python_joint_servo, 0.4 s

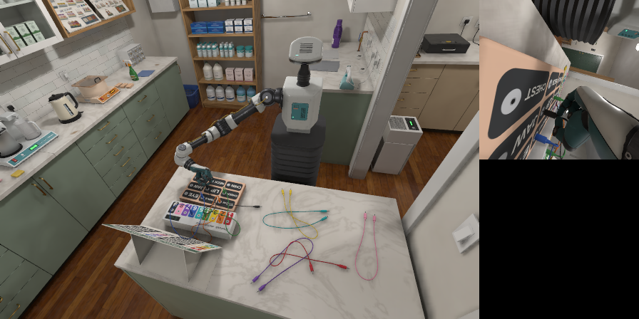R joints 28 54 59 115 -98 -159, 482 -444 946, 76 46 -46, -52 85 0, 0, tips 17 38 107, 19 54 109, 7 45 63, -10 43 56, -22 42 51. Torso joints 366. Base. Camera 1200 54 1898, -68 -27 -68, -28 95 -9
arm.servo_j([0.487, 0.936, 1.035, 2.011, -1.711, -2.771])
arm.gripper.move(0.000)
arm.move_thumb(0.017, 0.038, 0.107)
arm.move_index(0.019, 0.054, 0.109)
arm.move_middle(0.007, 0.045, 0.063)
arm.move_ring(-0.010, 0.043, 0.056)
arm.move_little(-0.022, 0.042, 0.051)
torso.move(0.366)
base.move(0.000, 0.000, 0.000)

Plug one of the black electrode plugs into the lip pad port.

arm.servo_j([0.496, 0.919, 1.001, 1.984, -1.722, -2.793])
arm.move_thumb(0.020, 0.056, 0.095)
arm.move_index(0.023, 0.036, 0.096)
arm.move_ring(-0.010, 0.044, 0.056)
arm.move_little(-0.021, 0.041, 0.051)
